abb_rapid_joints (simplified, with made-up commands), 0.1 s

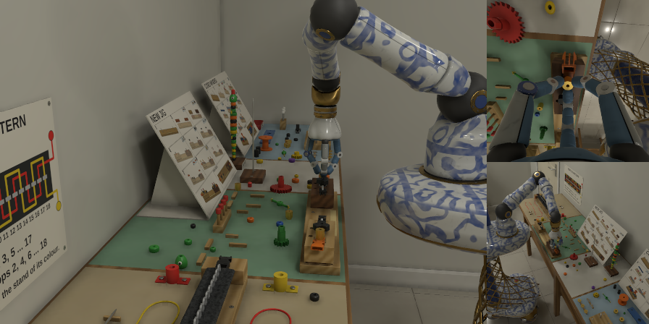R joints -22 58 -73 127 71 59 112, 353 -209 90, 0 0 -100, -90 44 0, 15, tips 0 -15 146, 13 8 146, -13 8 147. Torso joints 566. Base. Camera 349 1173 503, 15 -95 -27, -99 -16 -1
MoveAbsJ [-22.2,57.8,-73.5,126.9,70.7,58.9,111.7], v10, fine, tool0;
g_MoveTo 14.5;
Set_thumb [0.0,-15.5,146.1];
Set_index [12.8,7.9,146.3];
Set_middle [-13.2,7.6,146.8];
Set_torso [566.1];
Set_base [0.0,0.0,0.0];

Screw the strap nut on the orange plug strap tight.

MoveAbsJ [-21.8,55.8,-72.8,126.8,68.9,57.7,102.3], v80, fine, tool0;
g_MoveTo 16.4;
Set_thumb [0.0,-16.8,145.6];
Set_index [14.3,8.8,145.7];
Set_middle [-14.7,8.6,146.2];
